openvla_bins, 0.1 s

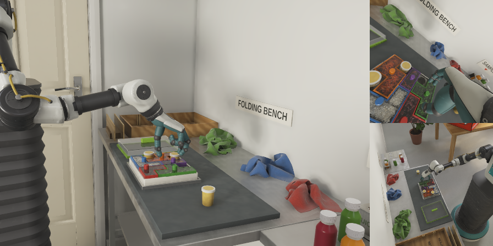R -46 91 1047, -2 97 23, 93 -7 36, 54, tips 15 12 125, 24 81 126, 6 81 125, -10 40 66, -21 40 58. Base. Camera 421, 3 -98 -21

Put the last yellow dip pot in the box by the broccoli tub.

140 132 110 127 138 130 144 128 128 128 128 128 128 128 128 128 128 128 128 128 128 128 128 128 128
